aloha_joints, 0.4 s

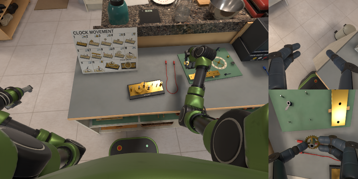R joints 23 18 89 21 -63 150, 637 -414 90, 15 -3 -99, -99 -8 -15, 23, tips 0 -21 129, 12 20 131, -12 19 130. L joints 59 3 132 49 -106 91, 388 535 236, 39 38 -84, 70 -71 0, 67, tips 0 43 145, 12 -41 147, -12 -41 147. Torso joints 637. Base. Camera 96 -5 822, 44 -3 -90, -7 -100 0
[1.025, 0.055, 2.305, 0.858, -1.853, 1.585, 0.53, 0.000, 0.043, 0.145, 0.012, -0.041, 0.147, -0.012, -0.041, 0.147, 0.403, 0.316, 1.559, 0.366, -1.101, 2.613, 0.18, 0.000, -0.021, 0.129, 0.012, 0.020, 0.131, -0.012, 0.019, 0.130, 0.637, 0.000, 0.000, 0.000]

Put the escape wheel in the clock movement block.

[1.023, 0.055, 2.304, 0.857, -1.852, 1.585, 0.53, 0.000, 0.042, 0.145, 0.012, -0.041, 0.146, -0.012, -0.041, 0.146, 0.240, 0.054, 1.912, 0.338, -1.058, 2.670, 0.06, 0.000, -0.016, 0.127, 0.012, 0.017, 0.129, -0.012, 0.017, 0.129, 0.638, 0.000, 0.000, 0.000]
